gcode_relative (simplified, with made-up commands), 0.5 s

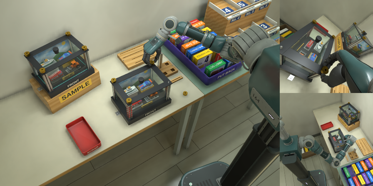R 240 -570 184, 1 1 -100, 99 15 1, 21, tips 15 29 123, 23 65 125, 6 65 125, -10 41 65, -21 40 58. Base. Camera 639 327 1130, -22 -59 -78, -94 34 0

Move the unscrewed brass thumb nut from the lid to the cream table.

G91 G1 X-1.9 Y0.4 Z16.9 A-0.1 B0.1 C21.6 S3.7
M100 (thumb) -0.3 5.0 -1.7
M100 (index) -0.3 -3.7 -1.9
M100 (middle) -0.5 -2.7 -1.5
M100 (ring) 0.1 -0.1 -3.7
M100 (little) 0.2 0.0 -2.5
